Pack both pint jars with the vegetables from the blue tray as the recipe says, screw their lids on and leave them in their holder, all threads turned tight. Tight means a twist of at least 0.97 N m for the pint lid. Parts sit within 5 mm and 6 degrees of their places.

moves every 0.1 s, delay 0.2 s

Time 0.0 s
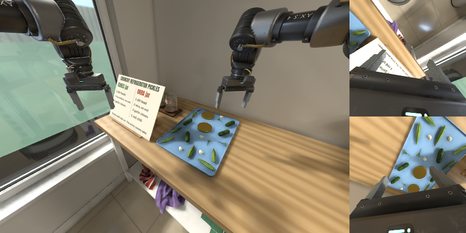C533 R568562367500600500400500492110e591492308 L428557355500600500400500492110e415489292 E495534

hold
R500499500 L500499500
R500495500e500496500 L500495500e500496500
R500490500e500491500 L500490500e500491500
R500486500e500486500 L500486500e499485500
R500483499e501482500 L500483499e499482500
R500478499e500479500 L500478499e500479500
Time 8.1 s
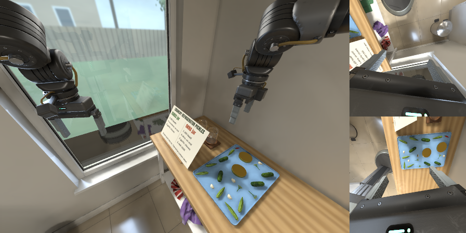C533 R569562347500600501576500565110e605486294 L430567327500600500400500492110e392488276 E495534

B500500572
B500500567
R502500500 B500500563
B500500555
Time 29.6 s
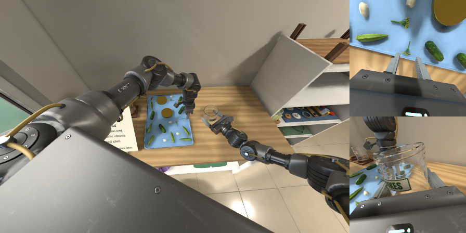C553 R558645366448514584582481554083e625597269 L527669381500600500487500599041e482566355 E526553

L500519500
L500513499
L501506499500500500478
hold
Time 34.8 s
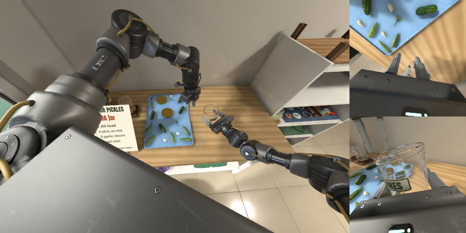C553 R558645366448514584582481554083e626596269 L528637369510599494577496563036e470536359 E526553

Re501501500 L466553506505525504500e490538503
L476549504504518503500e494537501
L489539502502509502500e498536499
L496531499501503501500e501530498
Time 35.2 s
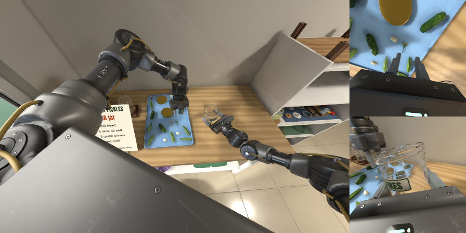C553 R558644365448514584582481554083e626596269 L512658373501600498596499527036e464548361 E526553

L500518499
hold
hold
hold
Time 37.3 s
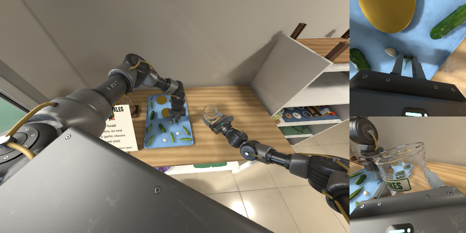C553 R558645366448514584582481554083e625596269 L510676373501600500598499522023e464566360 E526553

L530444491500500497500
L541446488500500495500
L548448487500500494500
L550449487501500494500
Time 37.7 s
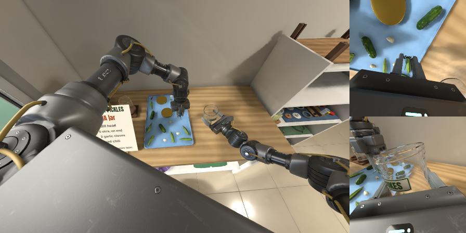C553 R558645366448514584582481554083e625596269 L517655371504600501598496522023e464551361 E526553

L549450487501500494500
L549451487501501493500e524471490
L548454487501501493500
L544462488501500494500
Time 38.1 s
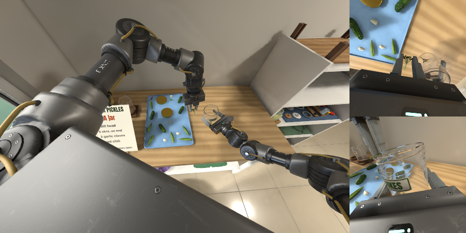C553 R558645366448514584582481554083e625596269 L536633366512599502597488522023e472539359 E526553

L532485492
L518508497500500498500
L507514500
hold
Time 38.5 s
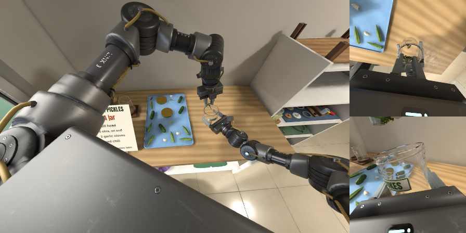C553 R558644366448514584582481554083e625596269 L554619361520598503596480521023e482531355 E526553

L499501500
L499500499
hold
L502507500
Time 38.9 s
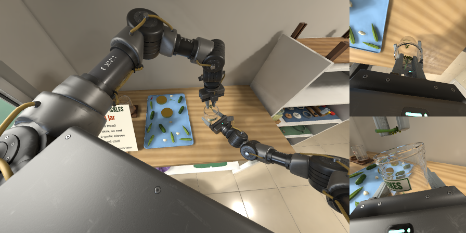C553 R558645365448514584582481554083e625596269 L556622361521598503596479521023e484534354 E526553

L504521501
L507532501
L508537502500500500500
L508535501
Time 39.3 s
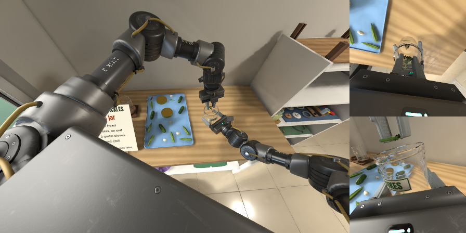C553 R558645366448514584582481554083e625596269 L557626361520598503596479521023e485537354 E526553

L507531500
L505522500500500500510
L501511500500500500509
L500502500
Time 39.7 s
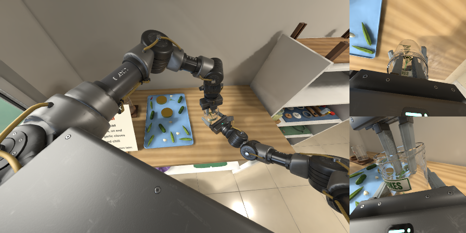C553 R558645366448514584582481554083e625596269 L560640362520598503596480521023e490547353 E526553

hold
hold
hold
hold
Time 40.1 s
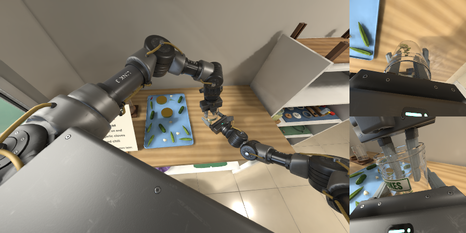C553 R558645366448514584582481554083e625596269 L560643362520598502596480521032e491549353 E526553

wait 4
L499500500
hold
hold
L495484499
R499499499 L492468499e487473505
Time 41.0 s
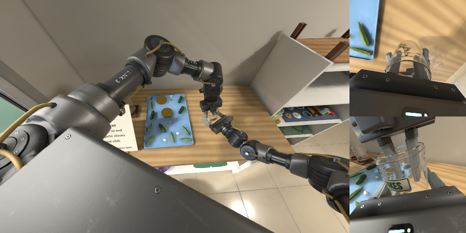C553 R558645366448514584582481554083e625596269 L560643362520598502596480521032e491549353 E526553

L488456501501500500500
L484458503502502501500
L472472515504508503500
R500500500500499499500 L458492528508514506500
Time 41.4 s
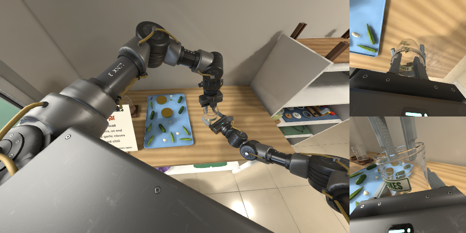C553 R558645366448514584582481554083e625596269 L557631362520598504596480520032e487541354 E526553

R503499501502498493500 L450510537512518507500
R506496503503497485500 L449522539515520507510
R509494503503497479500 L451533537519520506500
R511494503503496477500 L455540533522520504500
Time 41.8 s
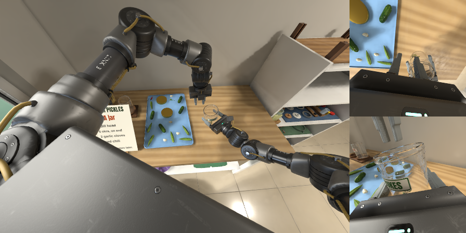C553 R558645366447516583580475555083e625595269 L540629374514598513599486498032e477534357 E526553

R511495502503494477500 L460546529523518501500e463538511
R511493503503493477500 L465550526523517499500e454552510
R510493503503493477500 L472550521520513498500e457557504
R510494504503493477500 L479546516515509498500e469549499
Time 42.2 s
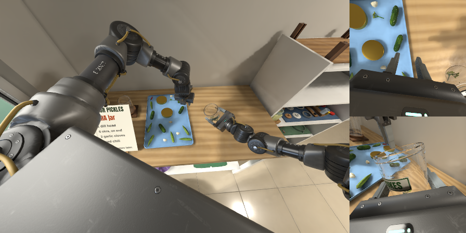C553 R563643367449529581563449558083e629584273 L522646388517591538595495468042e463543361 E526553

R509495502503493481500e503480505 L489538508508505498500e484537496
R508496501502494486500e502487502 L497530502e493528497
L501518499501500499500e498519497
R502498500500499498500
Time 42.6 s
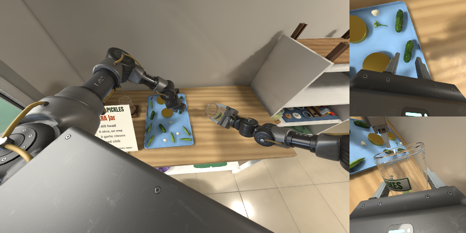C553 R567641368452540578540431561083e631573276 L515664393524583550590500457042e451562361 E526553

hold
hold
hold
hold
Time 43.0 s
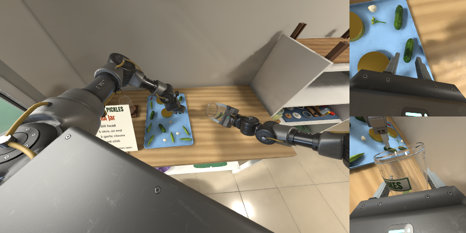C553 R568640368452542577536429561083e631571277 L515667393524583551590500457042e450567361 E526553

L501500499
L502500499
hold
hold
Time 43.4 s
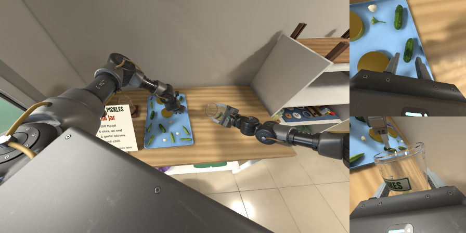C553 R567640368452542577536429561083e631571277 L515667393524583551590500457042e450567361 E526553

hold
L502502501508501496500
L503504502516501493500e483523495
L501509503518501492500e481532492
L500512504516500492500e486534490
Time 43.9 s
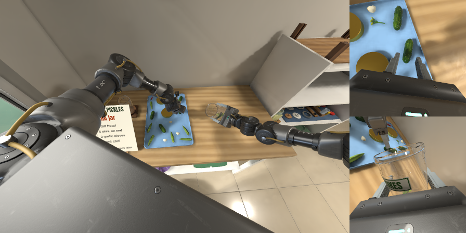C553 R567640368452542577536430561083e631571277 L516667393526580553590500457042e450568360 E526553

L500516505510500495500e493530490
L501517504e498523492
L502512503e501514495
L501507500501500500476e501508497
